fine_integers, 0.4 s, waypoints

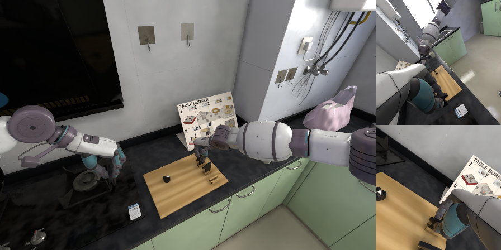R 761 -21 873, -1 0 -100, 83 56 0, 3, tips 22 45 153, 29 69 154, 5 69 155. L 466 290 1096, 0 0 -100, -46 89 0, 3, tips 21 -44 153, 30 -67 155, 5 -69 154. Base. Head 4 36. Camera 138 6 1547, 81 6 -59, 7 -100 0
76088,-2144,87310,-14678,-27704,1,311,2176,4550,15292,2947,6928,15437,547,6874,15451,46645,29045,109605,7351,-30539,64,347,2122,-4417,15298,2958,-6746,15487,548,-6862,15396,0,0,0,711,6300

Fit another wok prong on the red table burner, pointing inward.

76132,-2210,88215,-14681,-27700,6,0,2269,5679,14924,2916,6137,15180,569,6405,15281,46736,29066,109717,7353,-30543,62,0,2228,-5508,14933,2913,-5868,15177,575,-6498,15213,-1,14,2,715,6301
